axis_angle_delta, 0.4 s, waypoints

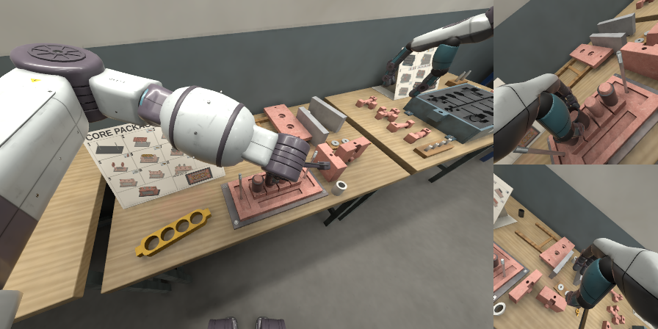R 700 -464 382, 0 0 -100, 87 49 0, 54, tips 21 21 153, 30 95 155, 5 95 154. L 554 -92 137, 1 0 -100, -100 -8 -1, 32, tips 21 -31 153, 30 -84 155, 6 -83 154. Base. Head 0 51. Camera 209 0 616, 63 0 -78, 0 -100 0

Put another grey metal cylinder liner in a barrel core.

right position: 0.0 0.0 0.0; gripper: 5.4; thumb: 0.0 0.0 0.0
left position: 0.0 0.0 -2.0; rotation: -0.04 -1.00 0.00 0.4; gripper: 1.8; thumb: 0.2 -2.2 -0.5; index: -0.1 1.5 -0.4; middle: 0.0 0.7 -0.2
base: 0.0 0.0 0.0
